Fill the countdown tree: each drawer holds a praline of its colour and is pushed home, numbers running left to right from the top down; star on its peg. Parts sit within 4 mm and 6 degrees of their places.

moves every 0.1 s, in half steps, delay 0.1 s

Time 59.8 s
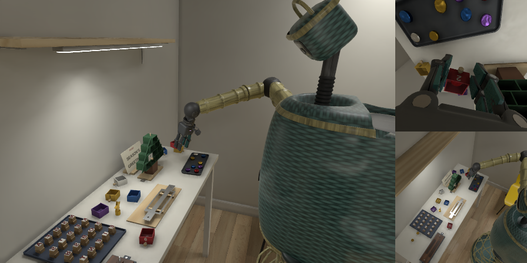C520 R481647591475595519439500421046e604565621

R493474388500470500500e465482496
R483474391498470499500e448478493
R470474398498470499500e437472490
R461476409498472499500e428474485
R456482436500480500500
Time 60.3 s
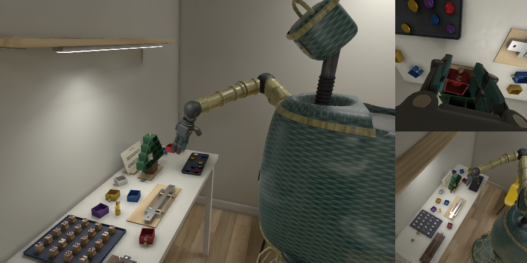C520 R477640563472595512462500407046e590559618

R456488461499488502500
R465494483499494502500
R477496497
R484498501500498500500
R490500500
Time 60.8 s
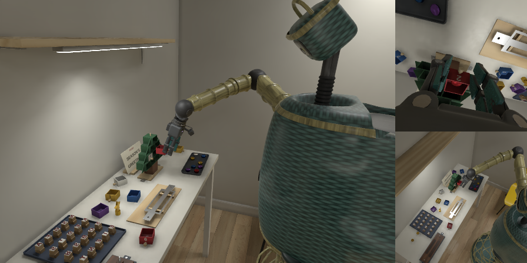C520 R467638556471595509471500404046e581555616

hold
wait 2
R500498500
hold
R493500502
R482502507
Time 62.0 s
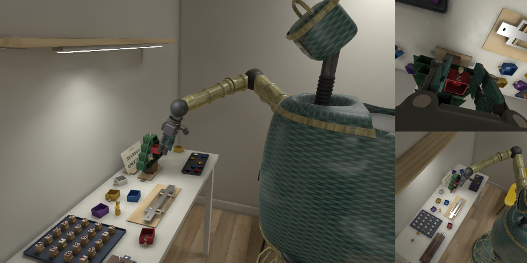C520 R461638558470595509471499404046e577556615

hold
hold
hold
R488500503
R477500507
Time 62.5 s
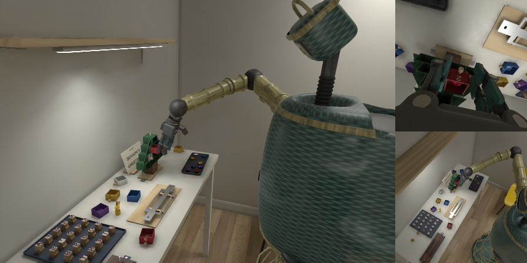C520 R459638559470595509471500404046e576556615

R472502506
R474502505
R479500504
R488500503
R493498502
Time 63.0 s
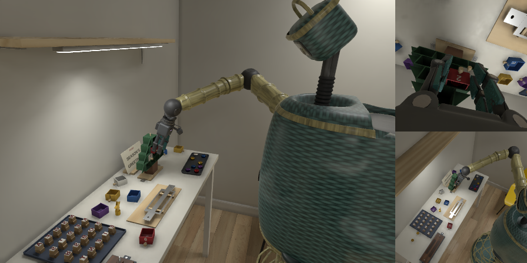C520 R453638561470595509471500404046e571555614

R497498500500500500510
R500500497500500500509
R501500498
hold
R504500498
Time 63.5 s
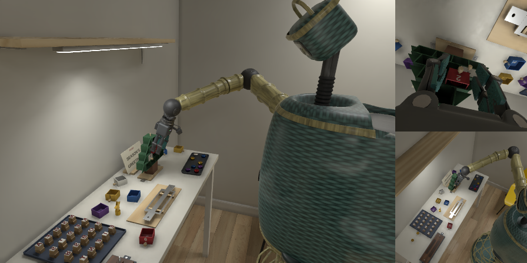C520 R453638561470595509471500404057e571555613

R515508494
R529516489e515512507
R531518489e517514508
R527514491e514510505
R515506494500500497500
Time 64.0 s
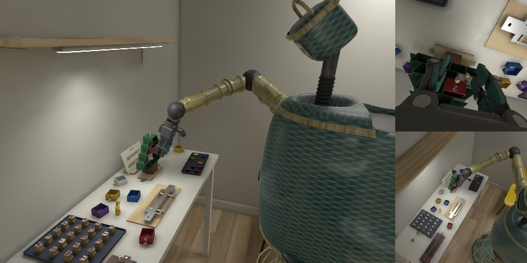C520 R459642559470595509471500404056e575557615

hold
R498500499500500500500
R498500499500500500460
R500500500500500500460
R500498500500500500460
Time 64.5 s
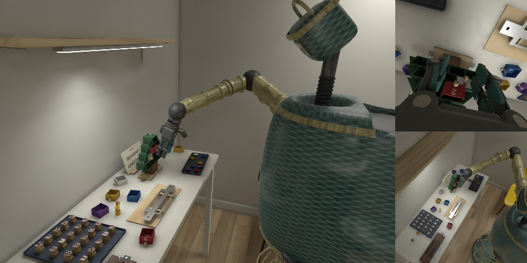C520 R460642558471595509471500404056e575557615

hold
hold
R498500499500500500460
R498500499500500500469
hold
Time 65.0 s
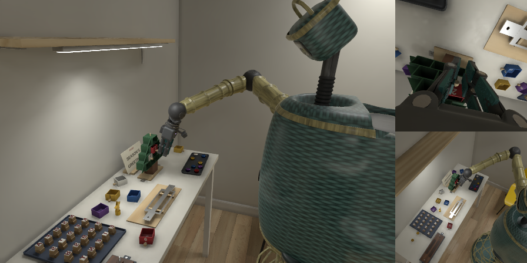C520 R460642559471595509471500404003e575557615

hold
hold
hold
R490500503
R481498505
R479500504
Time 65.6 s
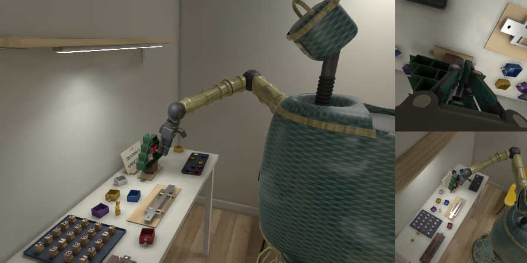C520 R458642559471595509471500404003e573557615

R482500504
R488498503
R492498501
hold
hold
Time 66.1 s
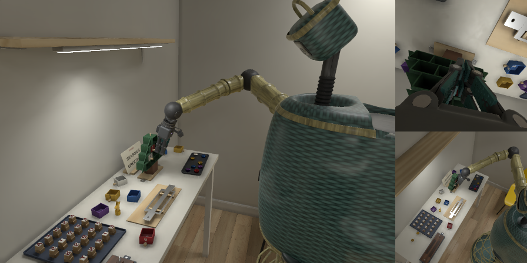C520 R455642560471595509471500404001e571556614

hold
R516500495
R538502494e531510512
R564508506e558518520
R580516524500502500531e579524523
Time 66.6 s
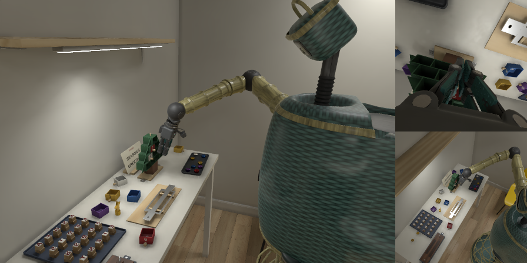C520 R462643560471595509471500404003e578558616

R584524542
R579528551500502500500
R570532559500502500500
R567534564
R566538566501502498500e592544508
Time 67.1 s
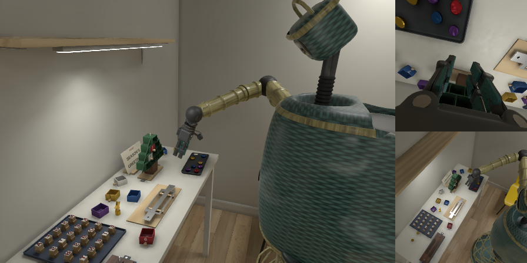C520 R485652576470595509469500405034e604566621

R562542563
R553548556501502498500
R543552546
R526546528500502500500
R515536514
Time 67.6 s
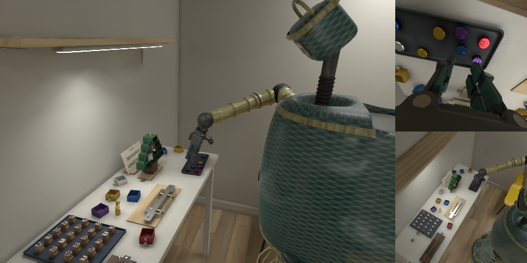C520 R497665588471595510468500405034e622576621

R506526505
R502518501
R501512498
R501508498
R498504499
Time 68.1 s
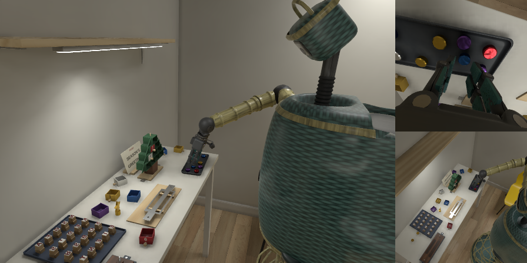C520 R498669589471595510467500405034e622577621

hold
R498498499
hold
hold
R497508498
R494516495
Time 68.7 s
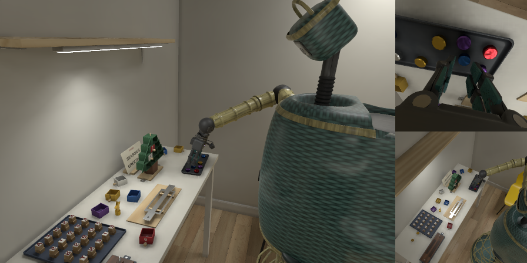C520 R497670589471595510467500405034e621577621

R494516498
R496512499
R497508500
R498506499
hold
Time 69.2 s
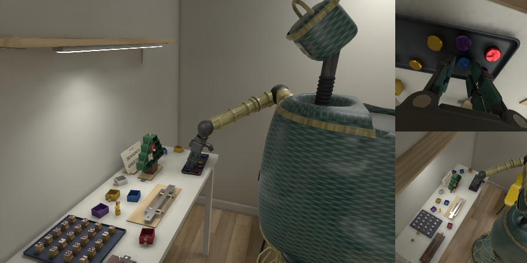C520 R496673589471595510467500405034e618577622

hold
R498498499500500500489
hold
hold
R501500498
hold
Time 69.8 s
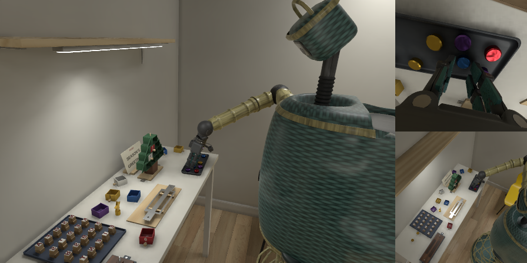C520 R496673589471595510467500405027e618577622

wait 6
R500502500
hold
hold
R500480500
R495458504500502500500
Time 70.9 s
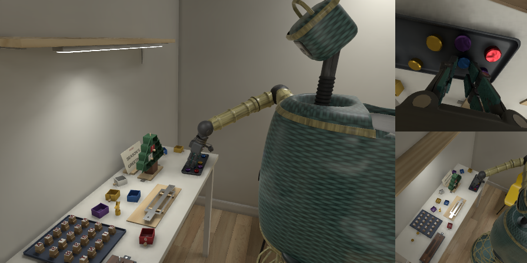C520 R496672589471595510467500405025e619576622

R479438517500510500500e500488500
R464430533500516500500e487484500
R448440548501524498500e462478501
R435456561501530498500
R428472568500532500500
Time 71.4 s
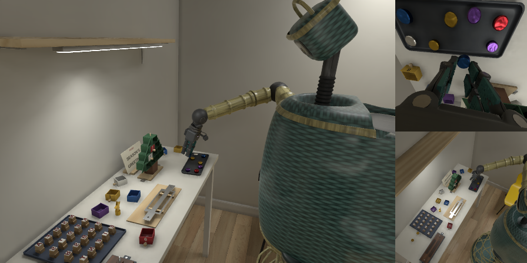C520 R483656602474595515448500414025e612571622

R427482572502534501500
R428490571502534501500
R428494571502534501500e422486493
R427498572502534501500e420496492
R425500571502534501500
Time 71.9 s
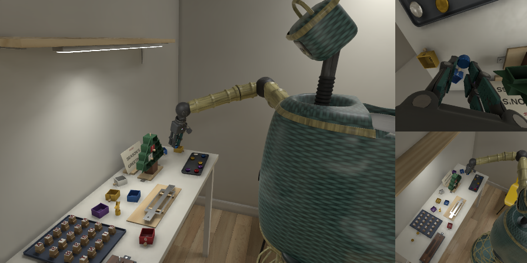C520 R465654620480595522426500433025e591566620

R429502566502532501500
R436504560502528501500
R452506546502522501500
R467508533502516501500e462508491
R480508523502510501500e474512495
